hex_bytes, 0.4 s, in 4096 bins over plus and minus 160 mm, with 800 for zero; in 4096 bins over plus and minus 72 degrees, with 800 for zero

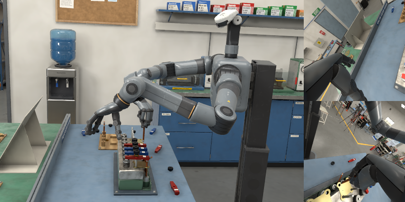R -10 507 1648, -6 100 -6, 63 -1 -78, 0, tips 17 39 123, 24 55 124, 6 50 124, -13 42 57. L -155 450 1317, -7 99 -16, 92 1 -38, 96, tips 17 13 122, 29 -106 123, 6 -107 125, -18 -107 121. Base. Camera 719, 1 23 97, 100 -5 0

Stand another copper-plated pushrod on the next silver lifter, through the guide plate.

7E57E2887800800800FE6800800800800800800800800800800800800800800800800800800000800800800800800800800800800800800800800800800
